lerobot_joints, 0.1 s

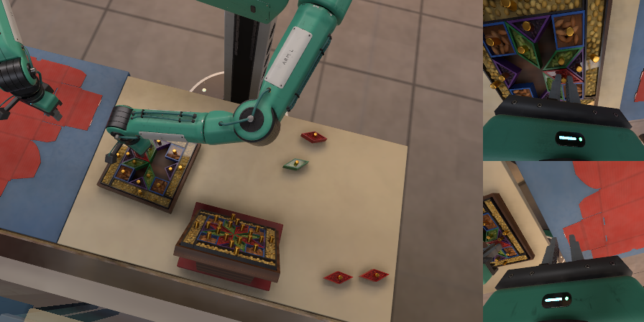R joints 83 66 -107 103 -98 68 -136, 532 -406 153, 0 0 -100, -8 -100 0, 24. L joints 68 -6 -103 70 72 -73 64, 516 -155 53, 1 0 -100, -28 -96 0, 11. Torso joints 788. Base. Camera 806 247 1139, -33 -7 -94, -35 93 5
{"right_j1.pos": 83.5, "right_j2.pos": 65.6, "right_j3.pos": -107.3, "right_j4.pos": 102.7, "right_j5.pos": -98.3, "right_j6.pos": 67.7, "right_j7.pos": -136.3, "right_grip.pos": 22, "left_j1.pos": 67.9, "left_j2.pos": -5.6, "left_j3.pos": -103.0, "left_j4.pos": 69.7, "left_j5.pos": 71.8, "left_j6.pos": -72.6, "left_j7.pos": 64.4, "left_grip.pos": 10, "t1.pos": 788.3, "forward.pos": 0.0, "left.pos": 0.0, "turn_left.pos": 0.0}

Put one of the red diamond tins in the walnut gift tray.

{"right_j1.pos": 83.5, "right_j2.pos": 65.6, "right_j3.pos": -107.4, "right_j4.pos": 102.7, "right_j5.pos": -98.3, "right_j6.pos": 67.7, "right_j7.pos": -136.3, "right_grip.pos": 22, "left_j1.pos": 67.9, "left_j2.pos": -5.7, "left_j3.pos": -103.2, "left_j4.pos": 69.8, "left_j5.pos": 71.5, "left_j6.pos": -72.6, "left_j7.pos": 64.7, "left_grip.pos": 23, "t1.pos": 788.3, "forward.pos": 0.0, "left.pos": 0.0, "turn_left.pos": 0.0}
